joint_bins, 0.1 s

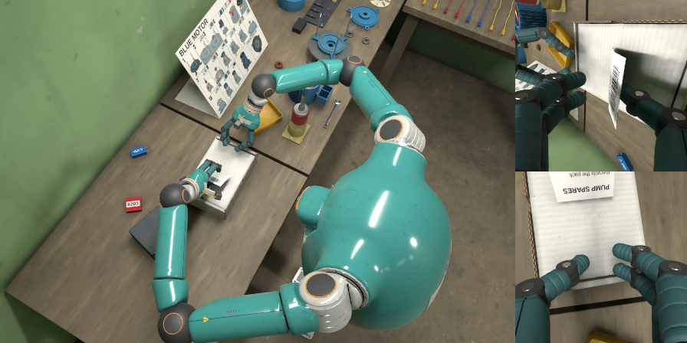R joints 60 60 -44 107 86 -68 51, 487 -134 921, 17 49 -86, 98 -3 18, 24, tips 0 -21 146, 12 20 147, -12 20 146. L joints 72 55 -56 102 104 -56 -35, 470 19 967, 1 -71 -71, -3 70 -71, 31, tips 0 25 146, 12 -23 146, -12 -23 147. Torso joints 471. Base. Camera 124 471 2086, 19 -42 -89, -87 -48 5

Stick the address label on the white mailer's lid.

127 129 129 127 130 128 125 48 128 128 128 128 128 128 128 128 128 131 121 127 123 127 127 130 62 128 128 128 128 128 128 128 128 128 128 128 128 128
